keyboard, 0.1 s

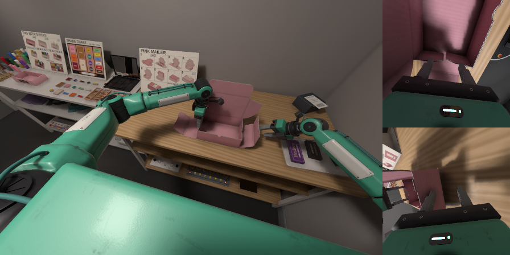R 379 563 416, -50 75 44, 76 62 -20, 54. L 51 557 491, 1 100 0, -28 0 -96, 65. Base. Camera 639, 0 78 62, 100 0 0

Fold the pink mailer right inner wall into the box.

R> a19 r1 w6 i2 e1 j2 z12
